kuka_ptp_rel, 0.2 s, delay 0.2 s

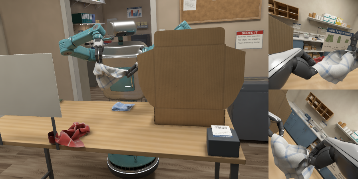R joints 117 16 -73 100 64 -92 67, 525 11 359, 21 5 -98, 95 23 21, 1, tips 16 41 123, 21 55 125, 4 58 124. L joints -17 128 18 122 132 1 45, 524 175 275, 11 -79 -60, -99 -9 -6, 0, tips 14 -43 122, 21 -54 124, 4 -54 124. Torso joints 256. Base. Camera 1746 559 536, -93 -27 -27, -26 96 -7

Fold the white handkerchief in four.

R: PTP_REL {A1 -0.67, A2 1.34, A3 -0.02, A4 1.54, A5 -0.26, A6 0.15, A7 0.15}
R: GRIP(0.0)
L: PTP_REL {A1 3.44, A2 3.82, A3 0.58, A4 -1.57, A5 -0.64, A6 -5.53, A7 -0.08}
